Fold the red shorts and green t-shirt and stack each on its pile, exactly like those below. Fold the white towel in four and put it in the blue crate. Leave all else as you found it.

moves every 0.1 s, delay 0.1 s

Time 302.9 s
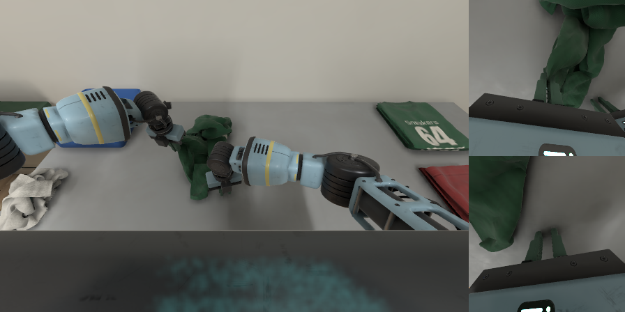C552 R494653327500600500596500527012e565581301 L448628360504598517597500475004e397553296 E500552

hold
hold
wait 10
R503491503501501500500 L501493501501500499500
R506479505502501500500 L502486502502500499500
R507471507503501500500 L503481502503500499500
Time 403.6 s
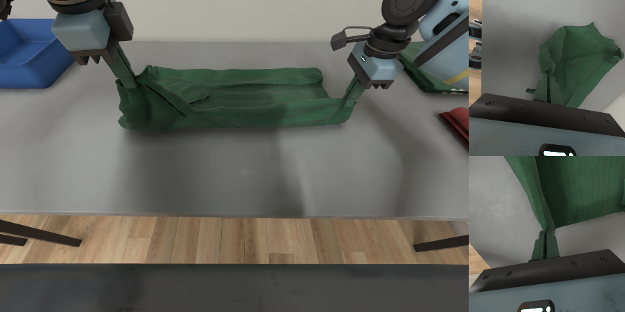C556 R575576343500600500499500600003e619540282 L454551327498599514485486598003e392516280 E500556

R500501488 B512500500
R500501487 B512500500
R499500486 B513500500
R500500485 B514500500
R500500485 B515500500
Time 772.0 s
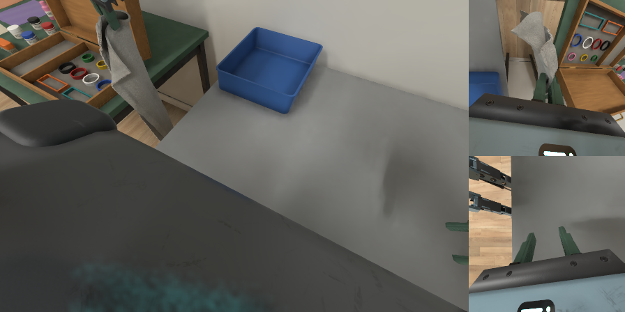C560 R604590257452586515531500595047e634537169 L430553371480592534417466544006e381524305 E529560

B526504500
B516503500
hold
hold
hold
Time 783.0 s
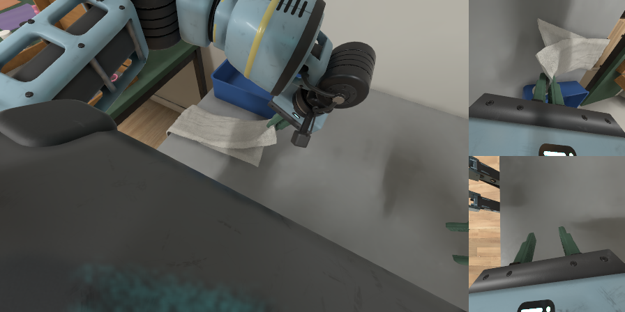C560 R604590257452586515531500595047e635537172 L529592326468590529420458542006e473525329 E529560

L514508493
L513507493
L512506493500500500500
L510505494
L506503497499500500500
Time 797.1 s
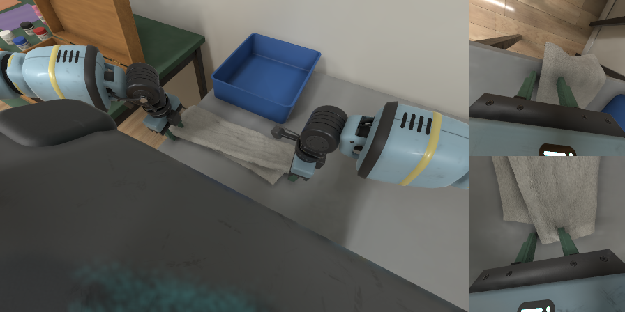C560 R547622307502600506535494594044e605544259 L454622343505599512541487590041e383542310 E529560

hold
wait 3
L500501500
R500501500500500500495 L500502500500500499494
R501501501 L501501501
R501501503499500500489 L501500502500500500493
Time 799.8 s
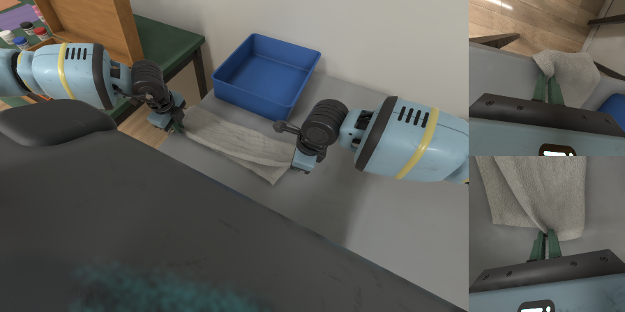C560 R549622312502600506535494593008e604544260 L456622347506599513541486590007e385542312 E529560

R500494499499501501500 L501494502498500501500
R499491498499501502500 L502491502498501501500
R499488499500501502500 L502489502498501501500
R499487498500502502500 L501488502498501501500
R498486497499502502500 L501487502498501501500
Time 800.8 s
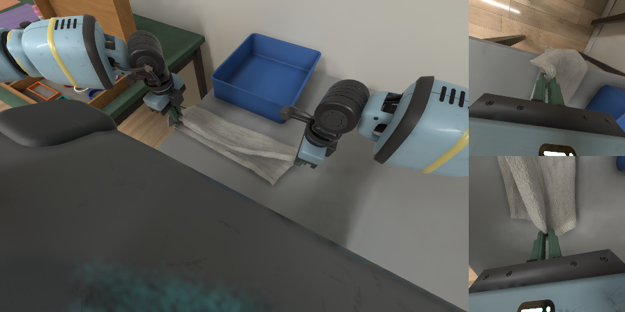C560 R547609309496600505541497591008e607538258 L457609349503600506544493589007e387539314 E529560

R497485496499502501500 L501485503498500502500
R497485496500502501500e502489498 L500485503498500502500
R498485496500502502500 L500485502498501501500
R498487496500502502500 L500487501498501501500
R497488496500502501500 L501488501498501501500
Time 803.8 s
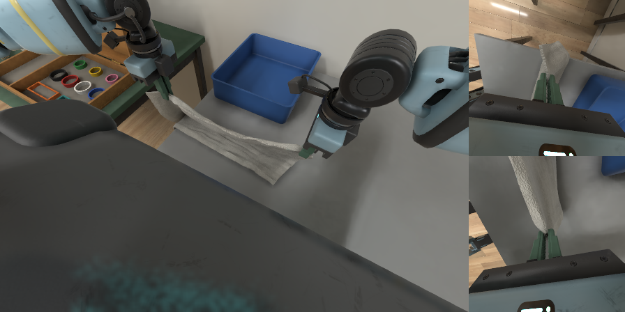C560 R543586303492600504546500589008e610526255 L456586348502600499546500589004e387534314 E529560

R497481494 L496481494
R497481493 L496480494499500499500
R496480493 L495480493
R496480493 L495480493
R496480493 L496479493
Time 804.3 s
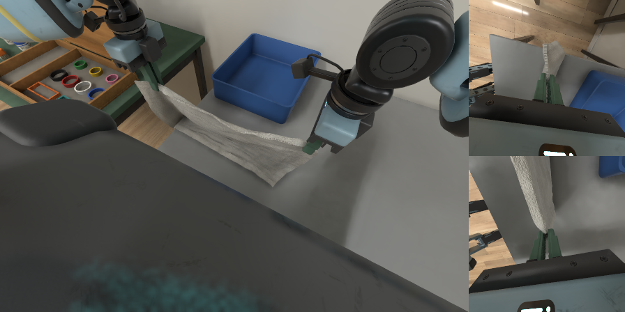C560 R542577300492600504546500589008e610521254 L454576345503600499546500589004e385532311 E529560

R496480492 L496480493500500499500
R496481492 L495480493
R495482492e499487496 L495481492e498498498
R495482493 L496482492500500499500e497495495
R496483492500500500500 L495483492e495495493
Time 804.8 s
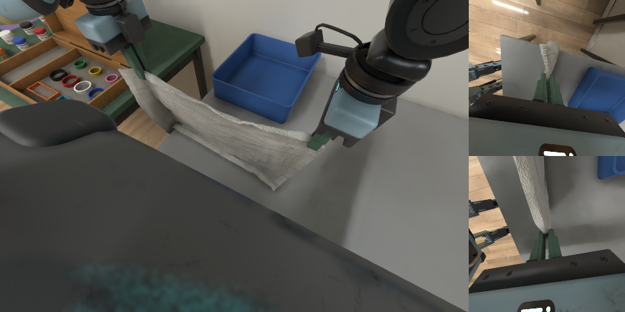C560 R539566295493600504546500589008e609515252 L451565341504600499546499589004e383530309 E529560

R496483492 L495483493
R496486493 L496485493500500500500
R496485494 L496486493501500499500
R497488493 L496487494
R497489494 L497489494
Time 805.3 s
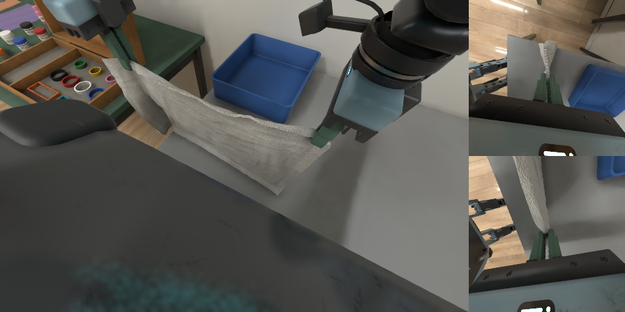C560 R537557292493600504546500589008e608510251 L449556337506600500546497589004e381529307 E529560

R498491495 L498491495
R499495497 L499495498
R499498499 L499498500
hold
L500500500
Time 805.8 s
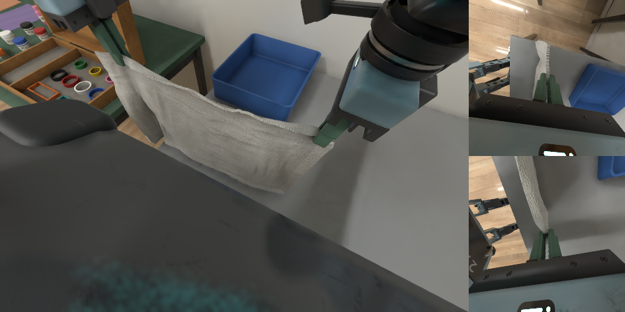C560 R536554290493600504546500589008e608508250 L448553336506600500546497589004e380528306 E529560

hold
hold
hold
hold
hold
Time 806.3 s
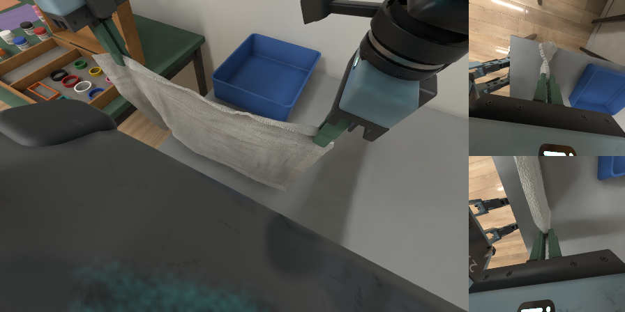C560 R536554290493600504546500589008e608508250 L448553336506600500546497589004e380528306 E529560

hold
hold
hold
hold
hold
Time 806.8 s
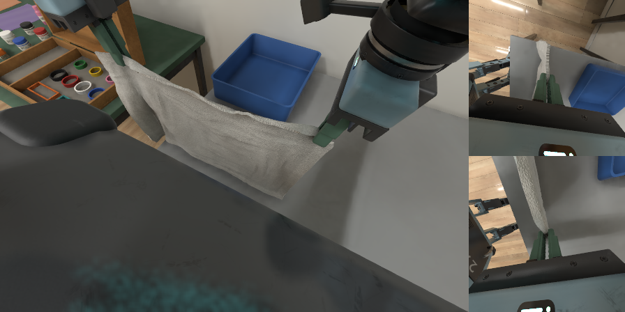C560 R536554290493600504546500589008e608508250 L448553336506600500546497589004e380528306 E529560

hold
hold
hold
hold
hold
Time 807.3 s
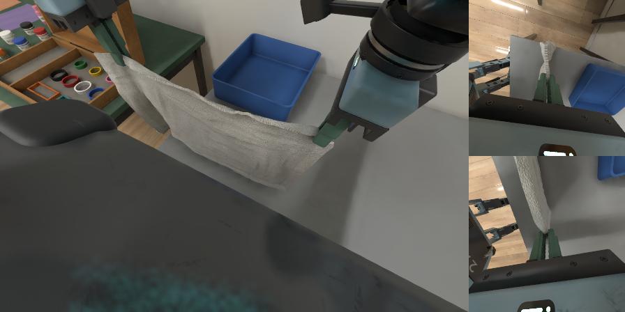C560 R536554290493600504546500589008e608508250 L448553336506600500546497589004e380528306 E529560

hold
hold
hold
hold
hold
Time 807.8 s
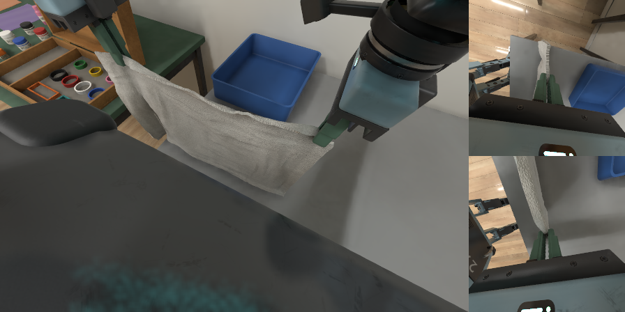C560 R536554290493600504546500589008e608508250 L448553336506600500546497589004e380528306 E529560

hold
hold
hold
hold
hold
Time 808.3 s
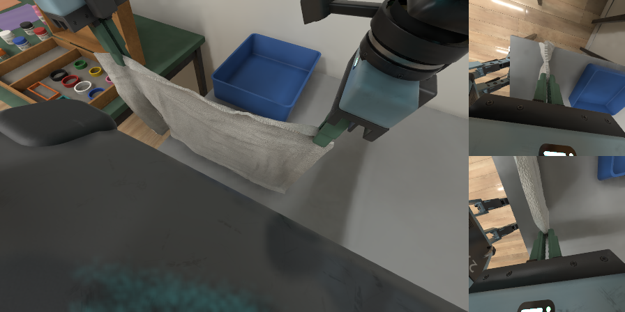C560 R536554290493600504546500589008e608508250 L448553336506600500546497589004e380528306 E529560

hold
hold
hold
hold
hold
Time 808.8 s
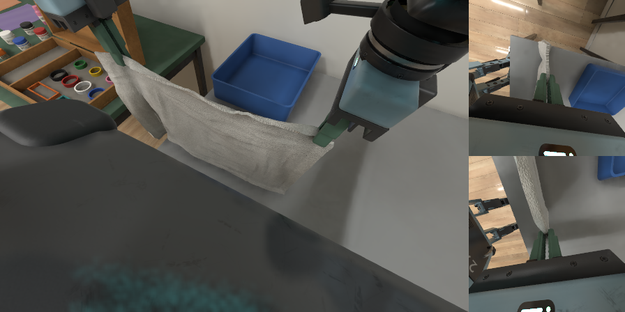C560 R536554290493600504546500589008e608508250 L448553336506600500546497589004e380528306 E529560

hold
hold
hold
hold
hold
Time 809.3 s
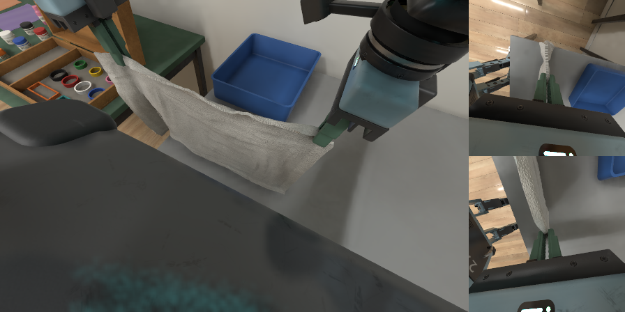C560 R536554290493600504546500589008e608508250 L448553336506600500546497589004e380528306 E529560

hold
hold
hold
hold
hold
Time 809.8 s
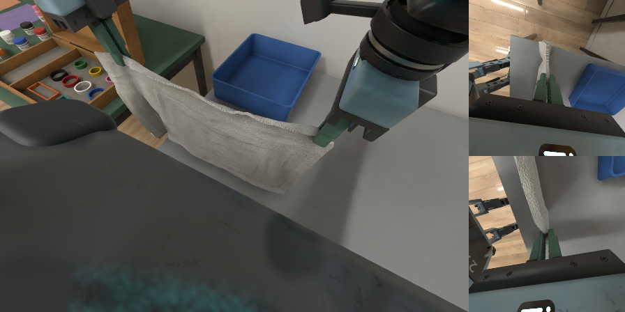C560 R536554290493600504546500589008e608508250 L448553336506600500546497589004e380528306 E529560

hold
hold
hold
hold
hold
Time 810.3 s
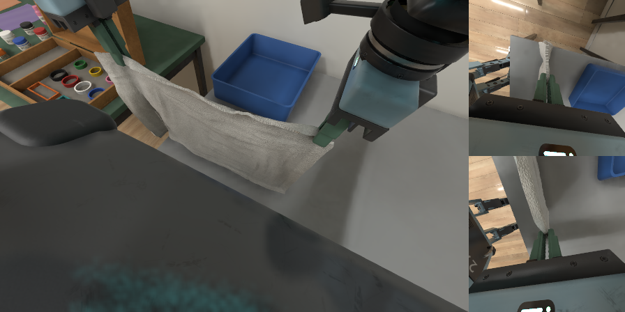C560 R536554290493600504546500589008e608508250 L448553336506600500546497589004e380528306 E529560

hold
hold
hold
hold
hold
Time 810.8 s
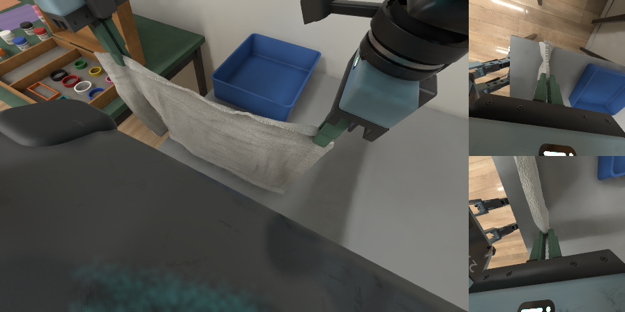C560 R536554290493600504546500589008e608508250 L448553336506600500546497589004e380528306 E529560

hold
hold
hold
hold
hold
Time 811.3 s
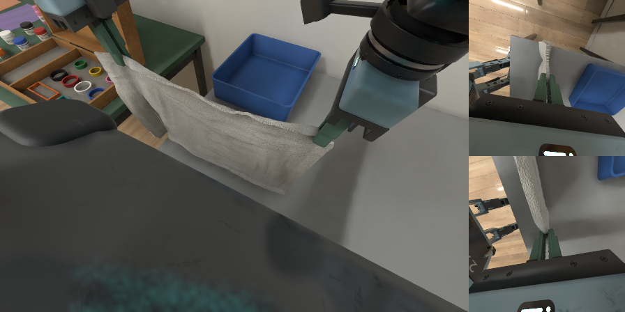C560 R536554290493600504546500589008e608508250 L448553336506600500546497589004e380528306 E529560

hold
R498500505 L498500504
R495500509501500500500 L495500509
R494500511 L494500511
R495500511 L495501511
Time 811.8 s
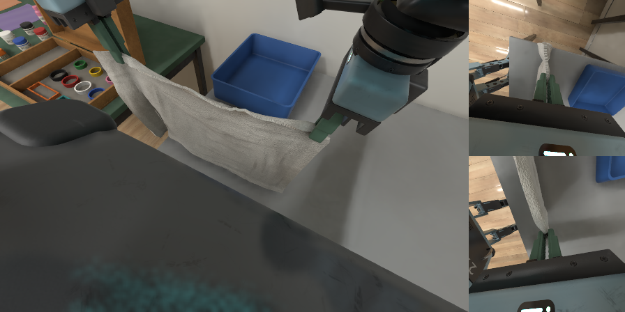C560 R535554292493600504546499589008e607508251 L447553338506600500546497589004e380528306 E529560

R499501511501500500500 L498501511499500501500
R501502511 L501502511
R503504511 L504504511
R505506511 L505506511500500501500
R507509512499500500500 L506509512
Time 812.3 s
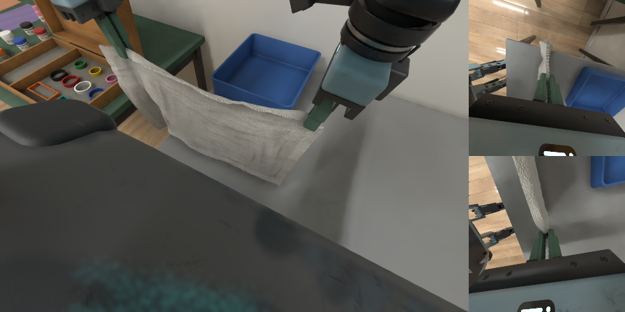C560 R535556298492600505546499589008e604509254 L447555344505600499546499589004e382528308 E529560

R507512512 L507511512500501501500
R507513512 L507512512499501502500
R507512512499501501500 L507511512
R508511512e500505501 L507511512499500502500e509497507
R509512512498500501500 L508512511
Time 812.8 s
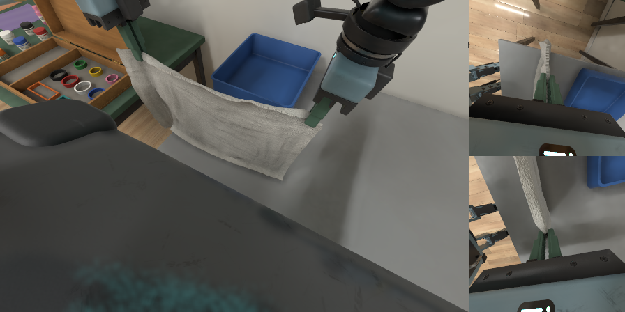C560 R539562305492600503547501589008e604514256 L450561351502600498547501588004e386528313 E529560

R509511511 L509511511500500502500
R510512511499500501500 L510512511499500502500
R510512511498500501500 L510512511499500502500
R510512511 L509512511499500502500
R509512511499500500500 L509512511499500501500
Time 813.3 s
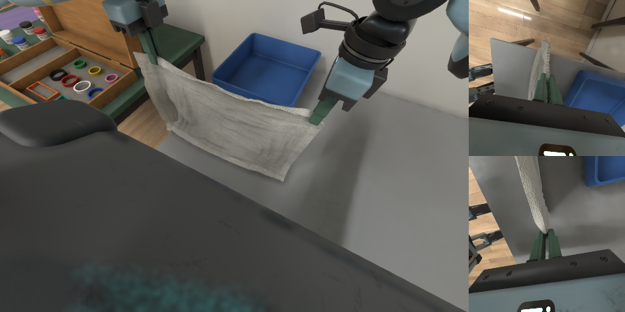C560 R544568311490599500546505589008e604518257 L455567357498600496546504588004e392527318 E529560

R509513512499500501500 L509512511498500501500
R509513512498500501500 L510512512498500501500
R510512512 L510512512499500501500
R509512511499500501500 L509513512499500501500
R509511511499500501500 L509512512498500501500
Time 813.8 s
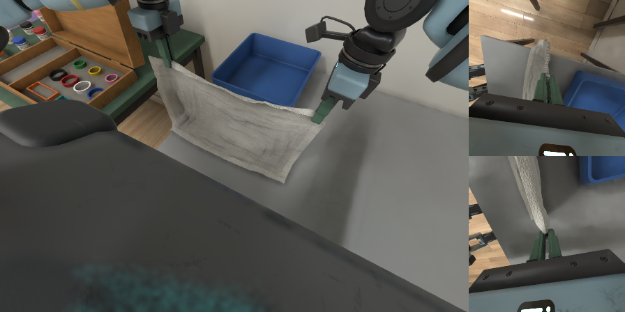C560 R549576319488599497546508588008e603524259 L461575364496600493546508588004e401528324 E529560

R509511511498500501500 L509511511
R509511511e495505505 L509511511499500501500
R508511511499500500500e494503505 L508511511
R508510511 L508511511499500500500
R508510510499500501500 L508510510499500500500
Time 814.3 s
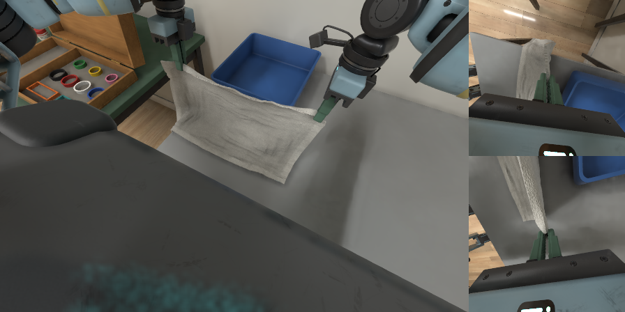C560 R554582325487599494546511588008e601527262 L466581371495599490546511588004e409530328 E529560

R508510509 L507509510499500501500
R507509509 L507509510499500501500
R506508509 L507508509
R506508509499500500500 L506508508499500500500
R506507508 L505507507
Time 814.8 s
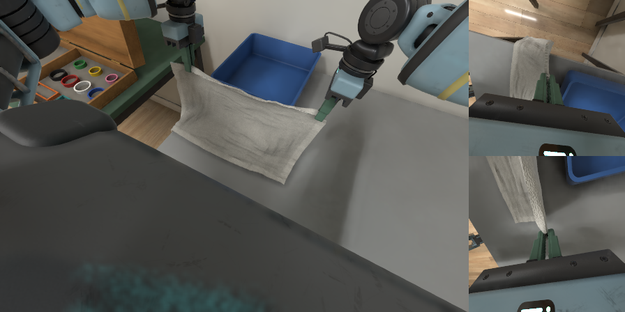C560 R558587330486599493546513588008e598531264 L470586376494599489546513588004e416532331 E529560

R505506507 L505507507499500501500
R505505505 L505505506
R503503503 L503503503
hold
R499500500499500500500
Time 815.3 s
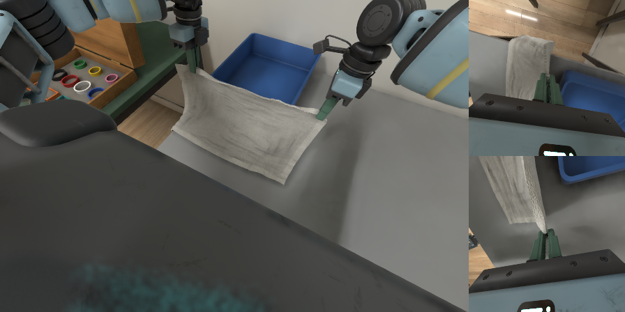C560 R560589333486599492546513588008e596533265 L471588378493599488546514588004e419533332 E529560

hold
hold
hold
hold
hold
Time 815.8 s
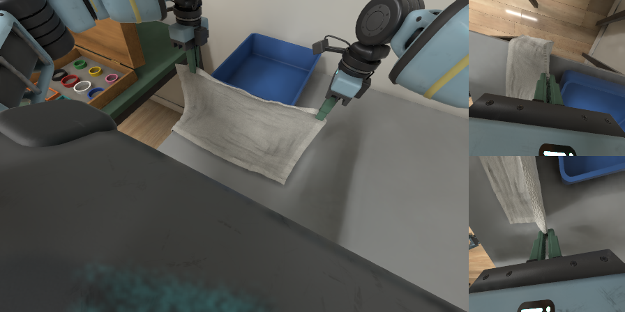C560 R559589333486599491546514588008e596533265 L471588378494599488546514588004e419533332 E529560

hold
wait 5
R498501497501500500500 L498502497
R496503494501500499500 L495503495501500499500
R495504493501500498500 L494504493502500499500e486498495
R494504492502500498500 L493505492502500499500
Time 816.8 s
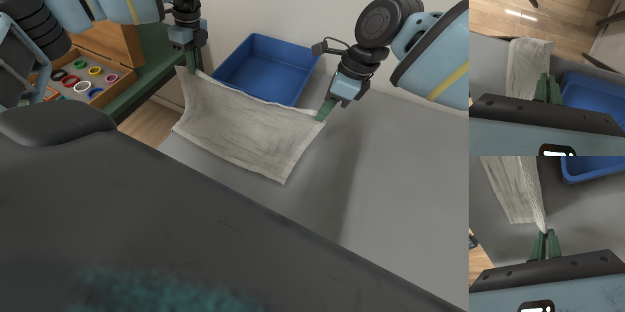C560 R558590331487599492546513588008e597533264 L470589377494599489546513588004e417533331 E529560

R494505492502500497500 L493505492502500498500
R494506491502500497500 L493506491502500498500
R493506490502500497500e506495495 L493506491503500499500
R492506489503500498500 L492507490503500499500
R491506489503500498500 L491507489503500498500
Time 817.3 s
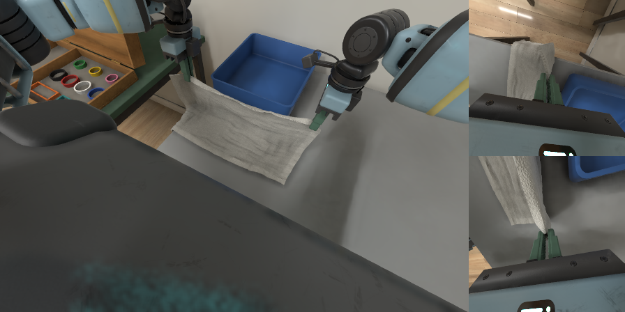C560 R555593326492600496546507589007e600532262 L467592372497600494546507589004e408534328 E529560

R491507489503500498500 L490508489504500498500
R491508489504500498500 L491508489504500498500
R491509489504500498500 L491508488504500498500
R491509488503500498500 L491508488504501498500
R491509488504500498500 L491509489504500497500
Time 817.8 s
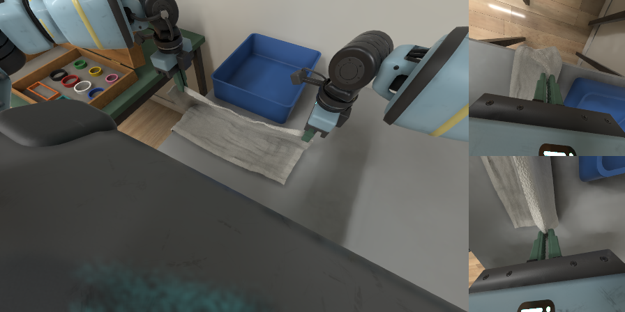C560 R550597320496600504546499589007e603532260 L462597366500600501546499589004e398536322 E529560

R491510489504500498500 L491510489504500497500
R492511489504500498500 L491511489504500498500
R492512489503500498500 L492511489503500498500
R492512490503500498500 L493512490503500498500
R492513491504500498500e499501501 L493512491504500498500
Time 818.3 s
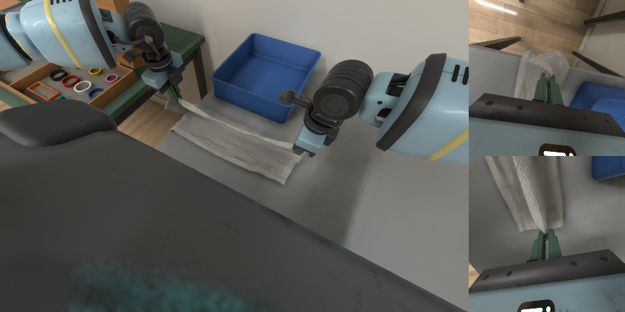C560 R546603314500599511546491588007e605534259 L457602360505600508546491588004e389538316 E529560

R493513491503500498500 L493512491504500498500
R494512492503500499500 L494513491503500498500
R495513492503500499500 L495513493502500499500
R496513493502500499500 L495513494502500499500
R496513494502500499500 L495513494503500499500
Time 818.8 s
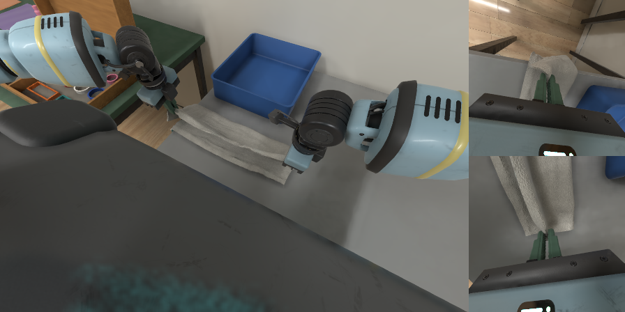C560 R542610309503598517546484587007e604536260 L454609355507599514546484588004e384539311 E529560

R496512495502500499500 L496512494
R496511495502500499500 L497511495502500499500
R497510495501500499500 L497510496502500499500
R498509496501500499500 L498509497501500499500
R499505498 L499505498501500499500
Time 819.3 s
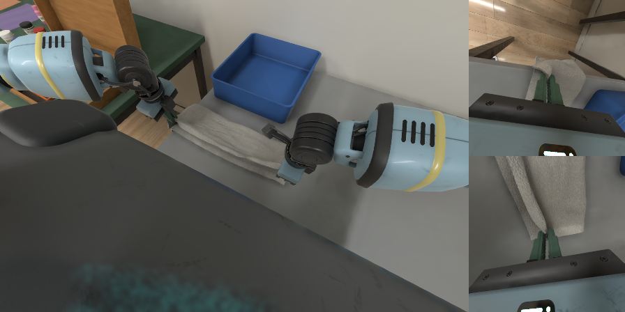C560 R540616306504598520546480587007e603539260 L451616352509598518545480587004e381540308 E529560

R499502500
L500500500
hold
hold
R500502500 L499501500
R499503500 L498502500
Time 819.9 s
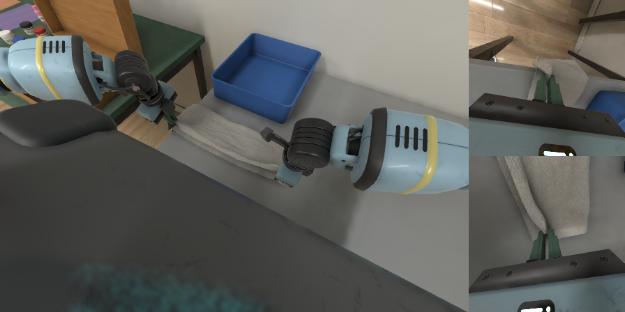C560 R539618305505598521545479587008e603540261 L451617351510598518545479587004e381541307 E529560

R498504500 L498503500
R497504500 L498504500
R497504500 L498504500
R499504500 L498502500
R500503500 L499501500
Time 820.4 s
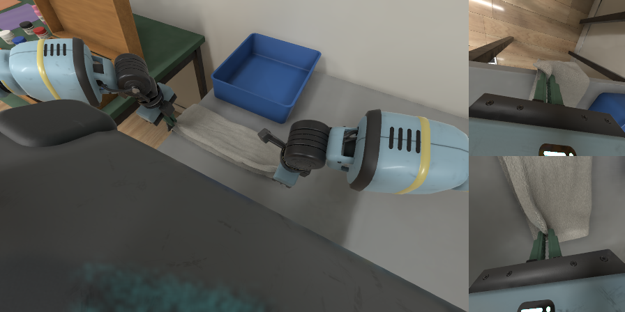C560 R538619305505598521545479587008e602541261 L450619351510598518545479587004e380541307 E529560

hold
hold
hold
R499501498498500501504 L499500498498500501510
R498501495496500502523 L498500495496500502524
R497501494495500503500 L497500494495500503500
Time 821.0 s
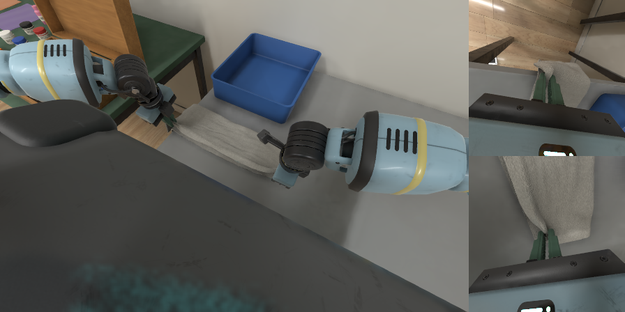C560 R538620305504598520545480587009e602542261 L450619351509598517545481587013e380541307 E529560

R496500493494500504525e500499500 L496500493494500503517
R495499492493500504500 L496500493493500504500
R496499492493500503516 L496500493493500504514
R497501494494500503500 L497500494494500503500
R497501495496500503500 L497500495496500502500
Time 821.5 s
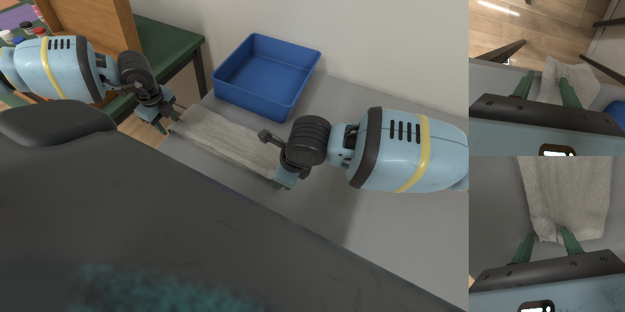C560 R536620301498600508546494588060e602542261 L448619347503600505546494589056e382541308 E529560

L498500497498500501500
R499498499499500500500 L499499499
R499488499 L499492499
R499478498 L499484498
R499473498 L499480498
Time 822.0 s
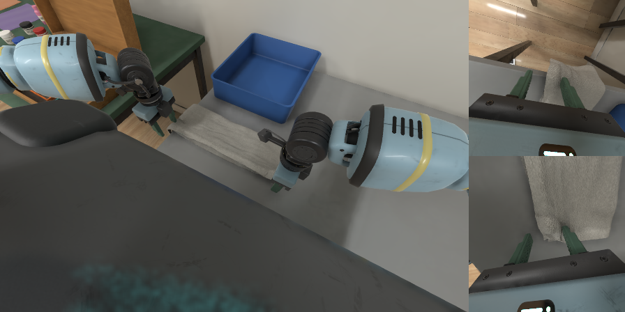C560 R535618299496600504546499589060e602542261 L447617345501600502546498589056e382541308 E529560

R500473498 L500479498
R502475497501500502500 L500479499500499501500
R507479495501500504500e514487489 L500481499500498501500
R515481491502500505500 L502482499499495500500e500493501
R523482486502500505500 L506482498499493500500
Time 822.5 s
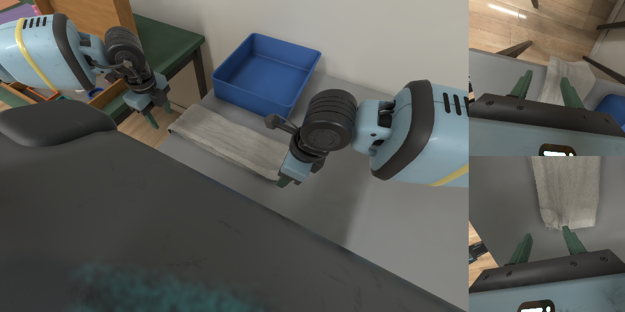C560 R537603297492600505546499589060e610533255 L447605344501600502544498590056e380538307 E529560

R531483482502500505500 L510482498500492500500
R533485481502500505500 L512484497500492500500
R521491488 L508490498500495500500
R507498496 L503497499
hold
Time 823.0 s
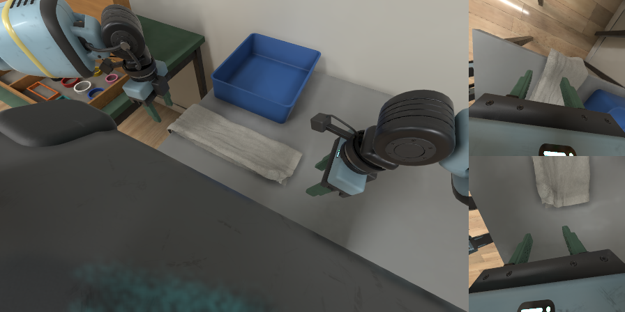C560 R550596290485598509547499589060e622532242 L451598344500600501533498594056e382536309 E529560

hold
R516495492501500503500 L509494497499496500500
R531491483502500505500 L518487495499491500497
R536490478502500505500e524498453 L523485494500490500500
R534491478502500504500e519498454 L523488493500490500500
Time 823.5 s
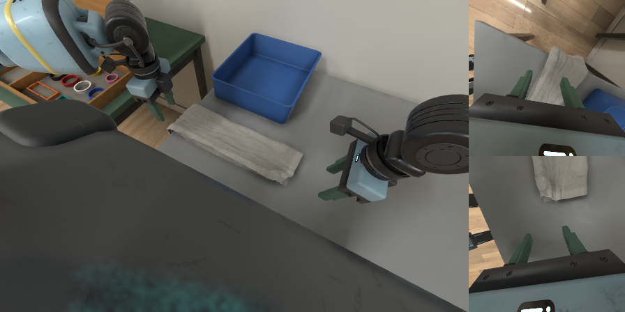C560 R557594286481598510547500588060e628532232 L455595343501600500526499596056e385536311 E529560

R533492479502500504500e516500452 L522493494500489500500
R533493478502499504500 L521495495500489500500
R534493477502500503500 L522496494500489500500
R533493477501500503500 L523497493500489500500
R533494477501500503500 L523498493501488500500
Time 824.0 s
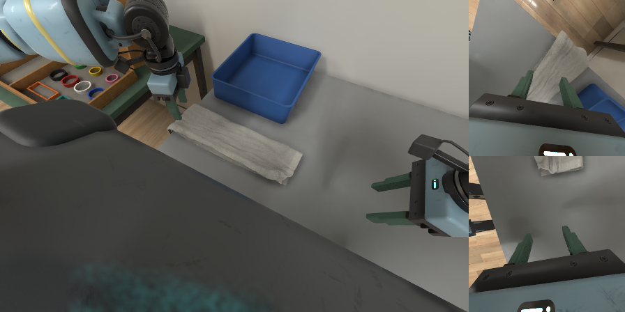C560 R576589274474596514546499589060e637533204 L467591339500600501506499600053e393534319 E529560

R532495477502500504500 L523498493501488500500
R531496477502500504500 L525498492501488500500
R531496478501500503500 L526498492501488500500e524495513
R529497479501500502500 L526499492501488500500
R527498480501500502500 L526499492501488500500
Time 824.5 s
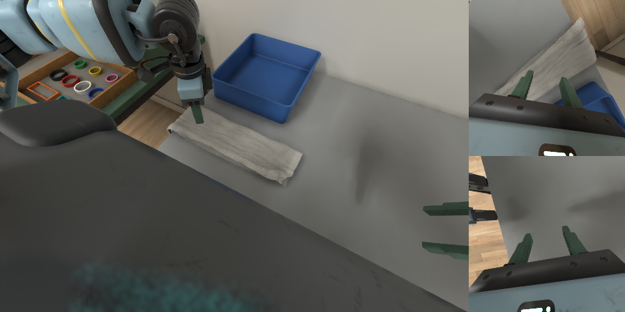C560 R594586262468593517546500589060e637535179 L481590335499600503483497598053e405533326 E529560

R525498481501500503500 L526499492500488499500
R524498482501500503500 L526498492500487499500
R521499484501500502500 L526499491501487500500
R518500487501500501500 L526500491501488500500
R510500492 L525500491501489500500e529494506
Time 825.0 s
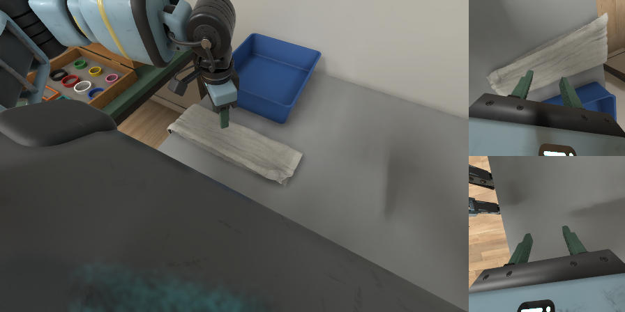C560 R608585252463591519546500589060e633536164 L495589331498600504460496591053e419532332 E529560

L524500491501489500500e529494505
R500501500 L524501491501489500500
L524503491500490500500
L524503491500491500500
L523505491500491501497
